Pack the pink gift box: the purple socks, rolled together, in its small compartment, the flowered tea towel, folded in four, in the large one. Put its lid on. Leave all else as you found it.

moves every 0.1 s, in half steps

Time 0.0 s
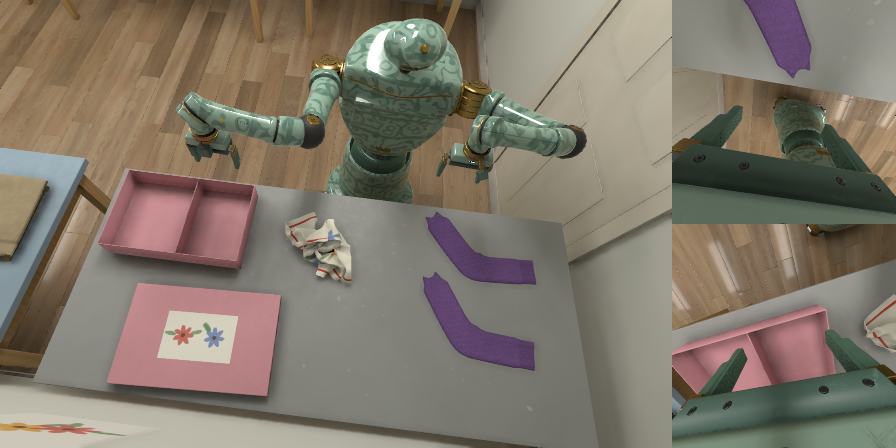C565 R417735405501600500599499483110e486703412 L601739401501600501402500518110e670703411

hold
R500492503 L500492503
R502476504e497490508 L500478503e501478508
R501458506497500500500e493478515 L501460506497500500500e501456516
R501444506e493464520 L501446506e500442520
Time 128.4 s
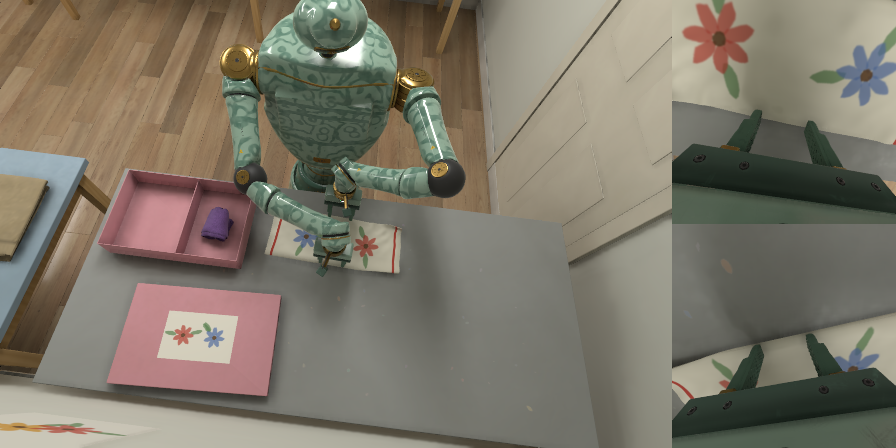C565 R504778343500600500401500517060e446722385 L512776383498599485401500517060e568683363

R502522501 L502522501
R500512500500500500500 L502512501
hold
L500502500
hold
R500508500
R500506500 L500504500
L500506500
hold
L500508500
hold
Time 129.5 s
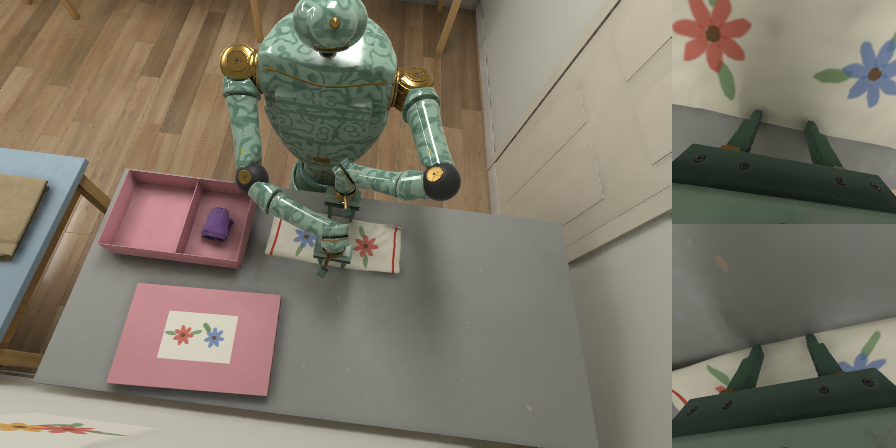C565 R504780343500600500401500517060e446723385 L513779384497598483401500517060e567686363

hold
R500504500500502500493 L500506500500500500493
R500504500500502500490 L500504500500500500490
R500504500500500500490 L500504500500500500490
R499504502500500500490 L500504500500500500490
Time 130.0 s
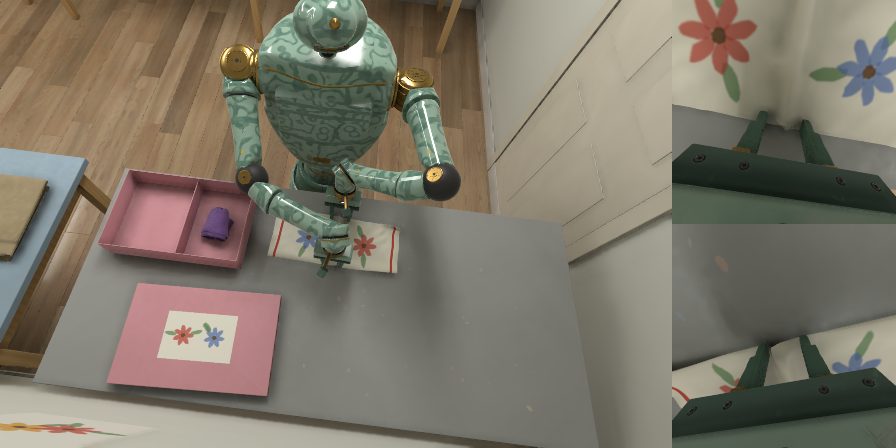C565 R504780343500600500401500517040e446723385 L512779384497598482401500517041e567686363

hold
L500504500500500500497
hold
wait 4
L500504500500500500503
hold
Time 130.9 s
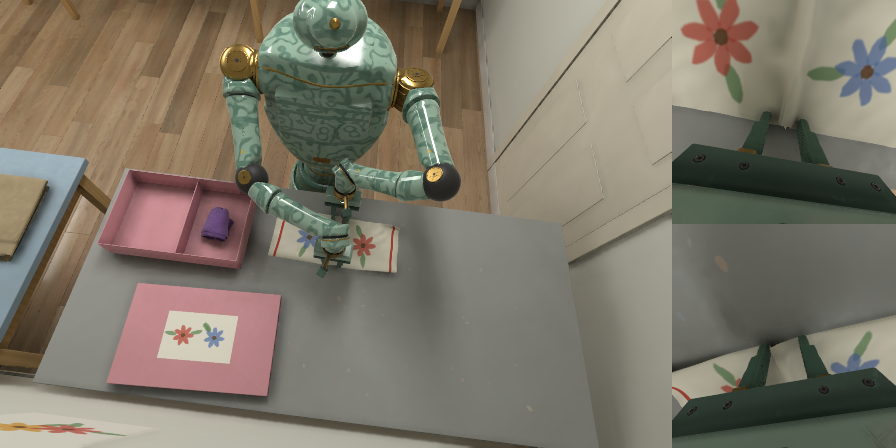C565 R504780343500600500402500517040e446723385 L512779384497598482401500517041e567686363

hold
L500504500500500500497
hold
hold
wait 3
L500504500500500500503
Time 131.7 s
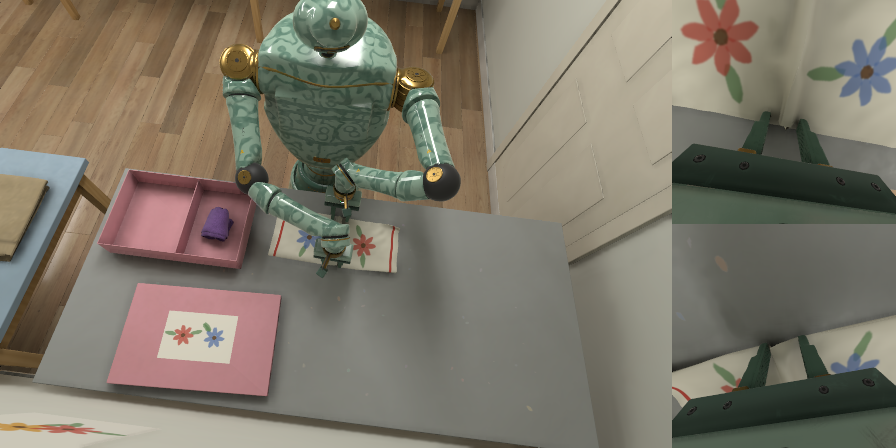C565 R504780343500600500402500517040e446723385 L512779384497598482401500517038e567686363

hold
hold
L500504500500500500497
hold
hold
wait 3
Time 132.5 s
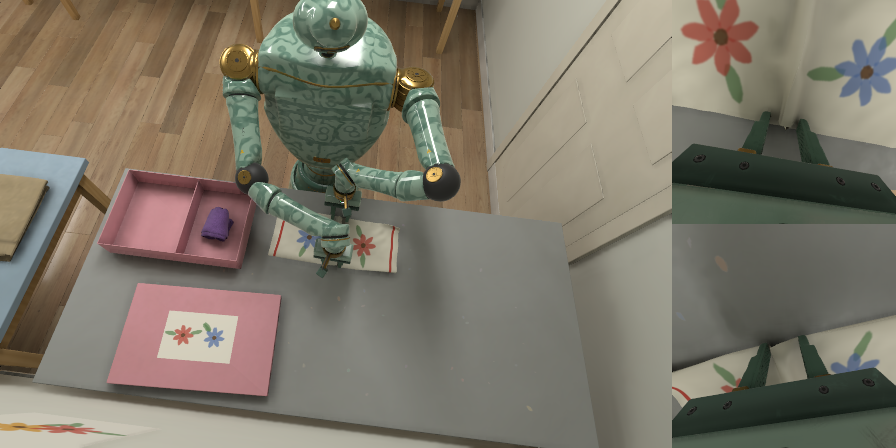C565 R504780343500600500402500517040e446723385 L512779384497598482401500517038e567686363

L502504501501500498503
hold
hold
L500504500500500500497
hold
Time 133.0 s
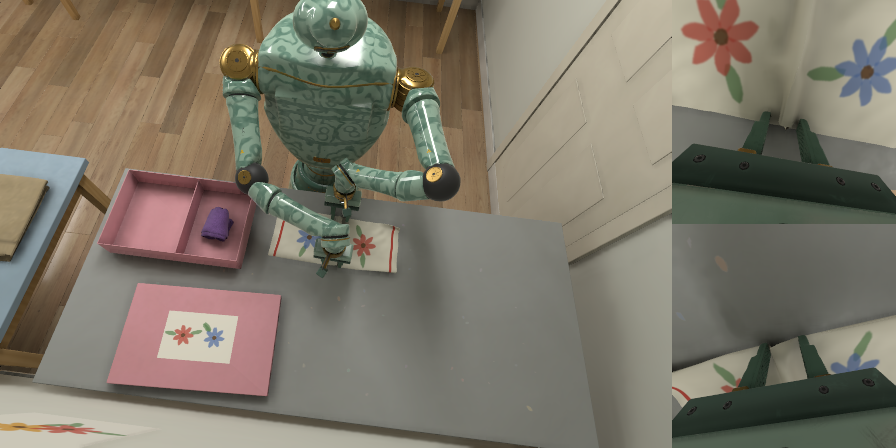C565 R504780343500600500402500517040e446723385 L512779384497598482401500517038e567686363

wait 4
L500504500500500500503
hold
L500504500500500500497
hold
hold
L501504498500500500509
hold
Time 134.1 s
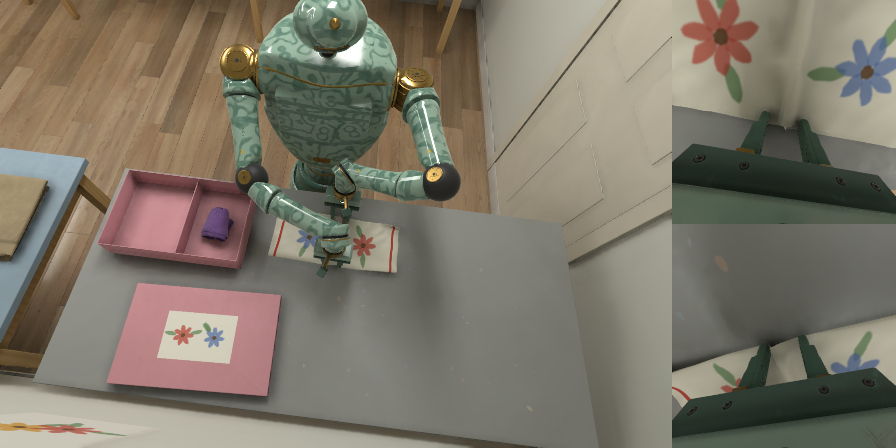C565 R504780343500600500402500517040e446723385 L512779384497598482401500517040e567686363

L500504500500500500490
hold
L502504501500500500510
hold
hold
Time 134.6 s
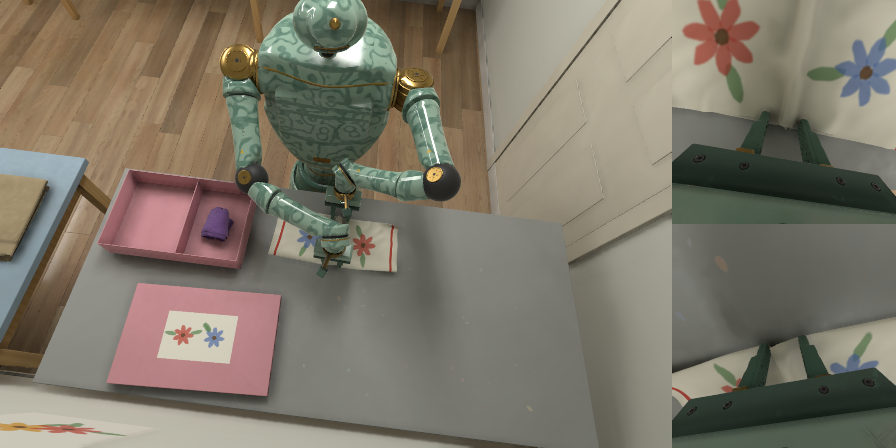C565 R504780343500600500402500517040e446723385 L513779384497598482401500517040e567686363

L500504500
R500504500500500500490 L500504500501500498490
R500504500500500500490 L500504500501500498490
R498504499500500500495 L500504500500500500490
L500504500500500500495
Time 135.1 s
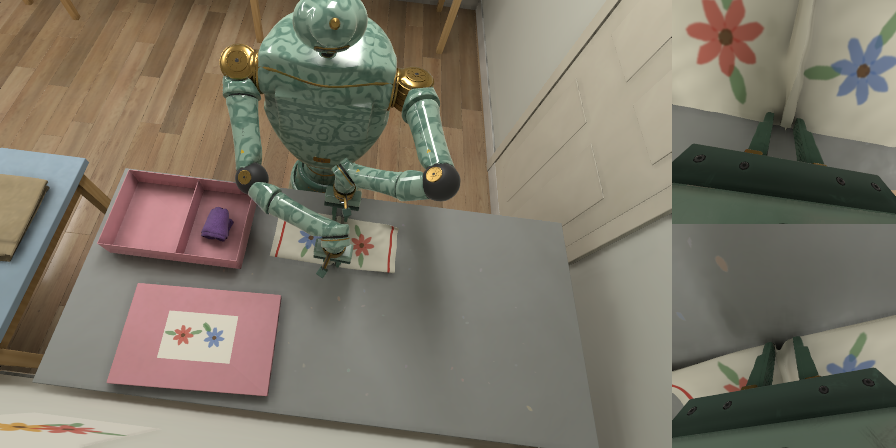C565 R504780343500600500401500517025e446723385 L512779384497598482401500517025e567686363

hold
R499504502
R499504502500500500490 L503504500500500500490
R500504500500500500490 L503504500500500500490
R498504499500500500496 L500504500500500500496
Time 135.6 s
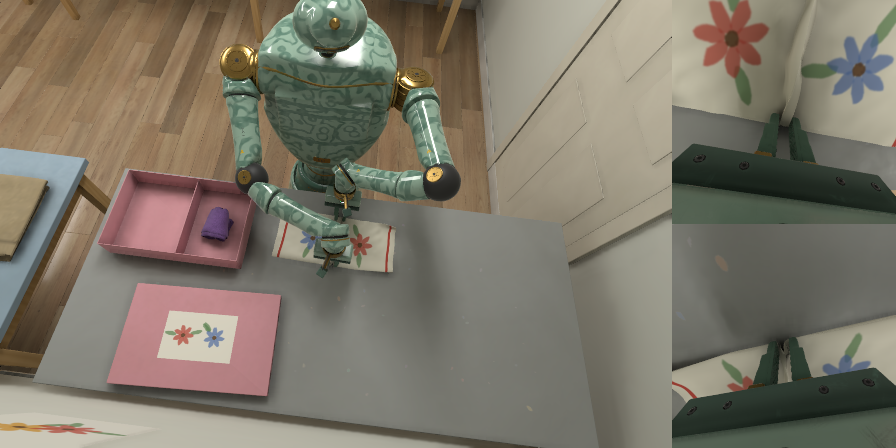C565 R504780343500600500401500517012e446723385 L512779384497598482401500517016e567686363

L500504500
hold
hold
R500504500500500500494 L502504501501500498494
R500504500500500500494 L502504501500500500494
hold
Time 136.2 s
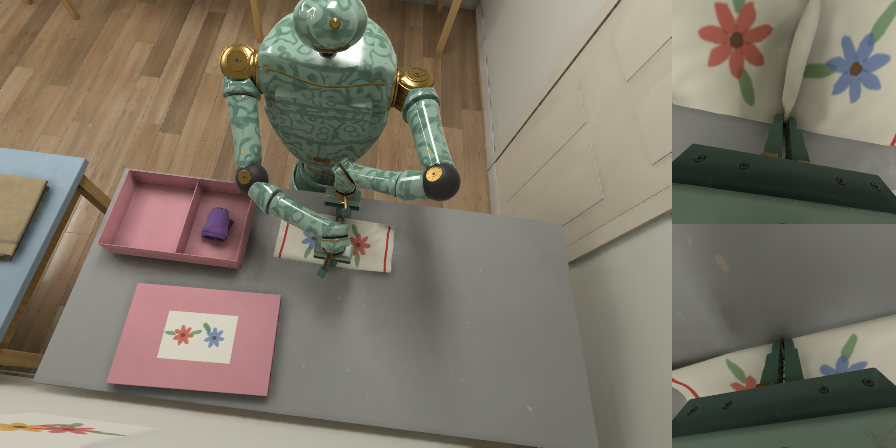C565 R504780343501600500401501517004e446723385 L512779384497598482401500517006e567686363

L500504500
hold
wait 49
R499484502 L500484500
R499464502 L500462500
R499444502 L500444500503502500490
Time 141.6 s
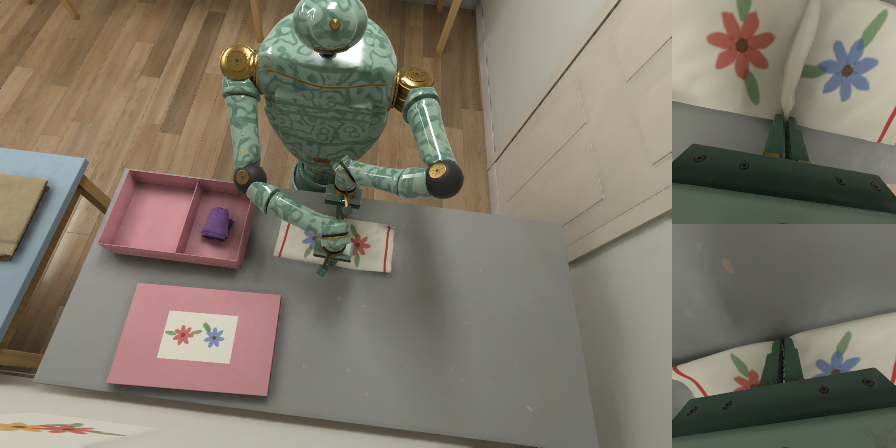C565 R504776343501600500401501517004e445722384 L513774383497598482401500517005e568683363

R500434503 L499434502
R499422502 L499424502500500500500
R499422502 L499422502
R499448502 L502448501
hold
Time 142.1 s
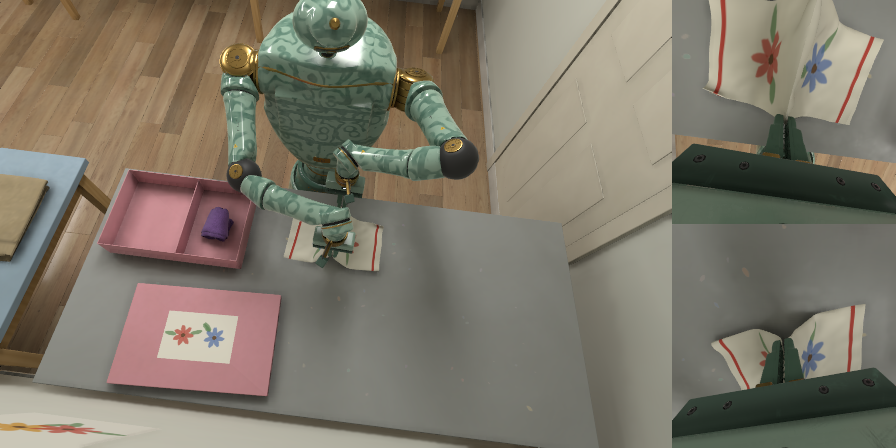C565 R504759343501600500401501517004e443712381 L513758383497598482401500517004e571667367

hold
hold
R500498500499500502500
hold
R500480500500502500500 L499478502
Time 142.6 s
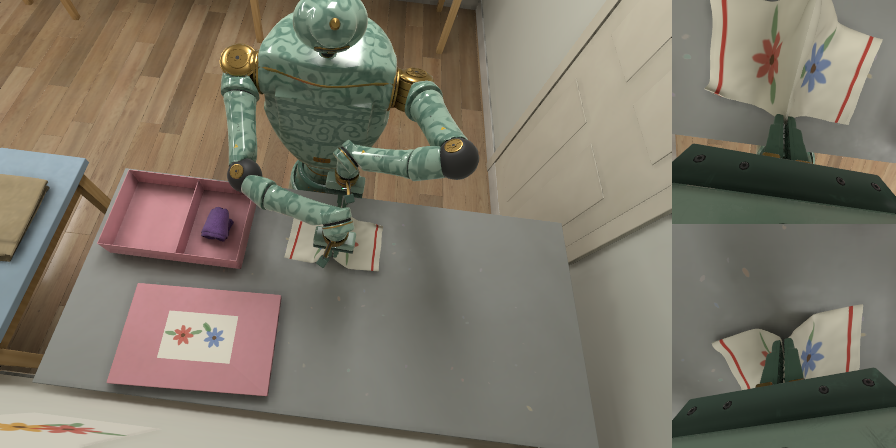C565 R504759343500600500401500517004e444712381 L513758383497598483401500517004e571667367

R499444502 L499442502500502500500
R499416502500504500500 L499416502500504500500
R500408503 L500410503500504500500
R496412499500508500500 L501410498500508500500
R486414495500516500500 L499412492501516498500
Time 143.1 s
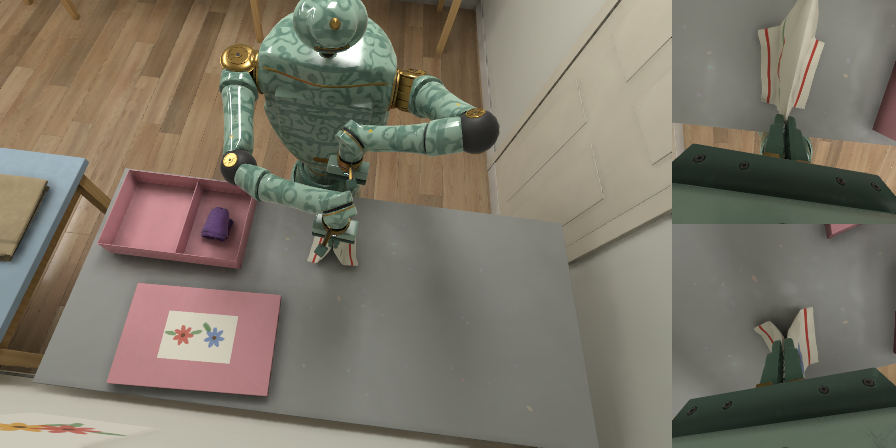C565 R504738342501600499403501523004e443699378 L513737383496598483402500522004e577653375

R471418488500524500500 L497416480501524498500
R458424483500526500500 L496422469500528500500
R447434477500536497500 L496432456497536498500e533506510
R440444477496548495500 L494444445493548492500e518514499
R430452477493558492500 L490454434492558491500
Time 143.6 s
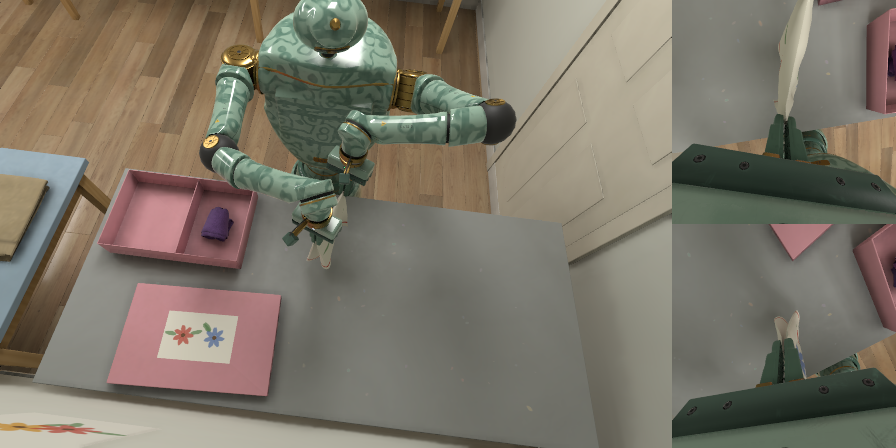C565 R491720337503600497416504553004e434684378 L511719372493598483415503553004e586650380

R422456481492560491500 L489458426490560490500
R417462480492560491500 L488462417490560490500
R420468479492560491500 L487468412490560490500
R425474480492560491500 L482476408489560492500
R430478479489560494500 L479480406486560495500
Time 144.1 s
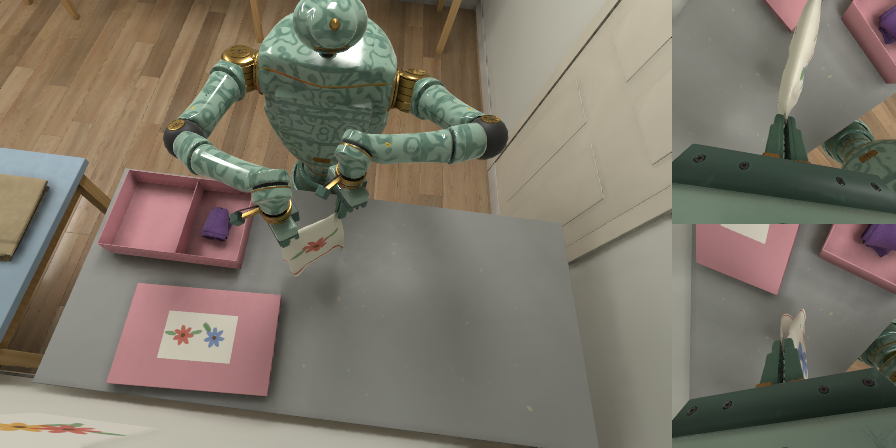C565 R471712332506599486457515589004e415677382 L507711350490598480456514589004e584657375

R435484480488558496500 L470482404482560497500
R437484480487558497500 L461486402482560497500
R439488481487558497500 L454490399484558498500
R442490481485558496500e471490515 L447492394484558498500
R457494487488544499500e479496511 L456496416486546499500
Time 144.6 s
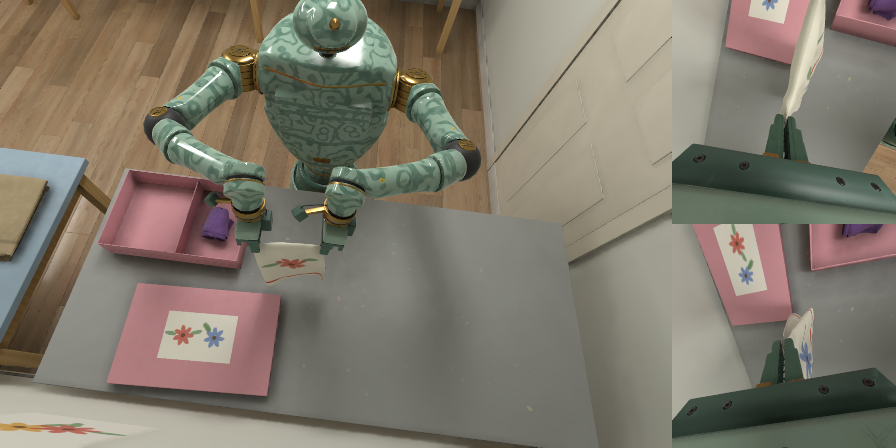C565 R455709326498596474507527596004e404673387 L496708324481595477507524597004e573668367

R479496494494522501500 L476500459
L494498491494506501500
hold
R500500503500500500500
L497502500
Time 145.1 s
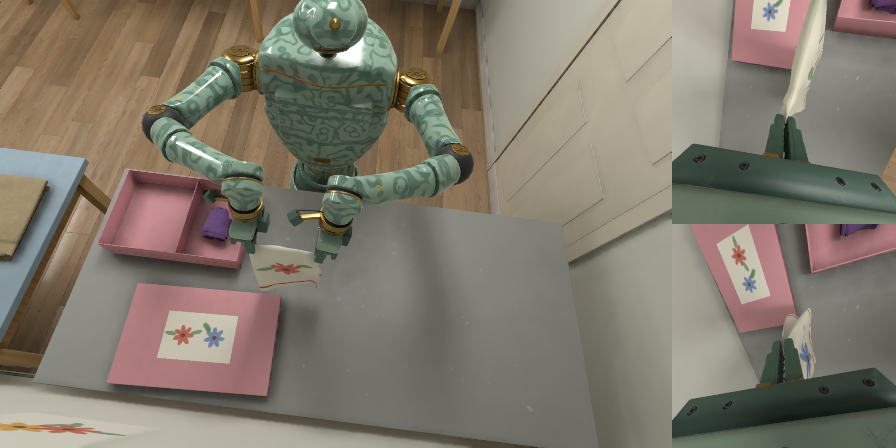C565 R453709326496596473512528595004e404672388 L494708321479595475512528595004e569671366

hold
hold
hold
hold
R500498500
